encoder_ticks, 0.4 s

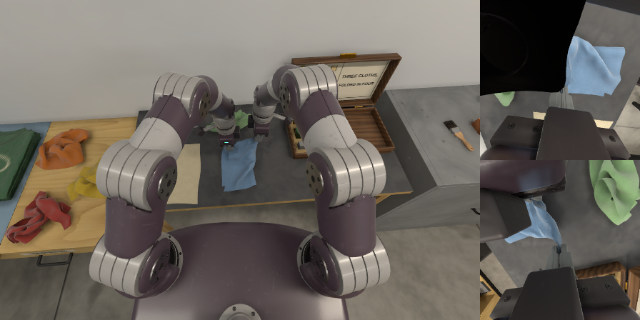R joints -13 45 27 70 4 36 -79, 523 -70 106, 3 5 -100, 100 0 3, 6. L joints -18 44 33 70 5 31 -77, 497 41 80, 3 -6 -100, -100 0 -3, 3. Torso joints 831. Base. Head 0 60. Camera 10 0 830, 49 0 -87, 0 -100 0
1894,2562,2352,2847,2090,2455,1145,6,1848,2545,2425,2845,2105,2396,1174,3,831,0,0,2048,2048,2733

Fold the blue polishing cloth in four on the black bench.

1903,2673,2317,2743,2082,2461,1143,7,1855,2621,2403,2775,2093,2389,1176,1,831,0,0,2048,2047,2733
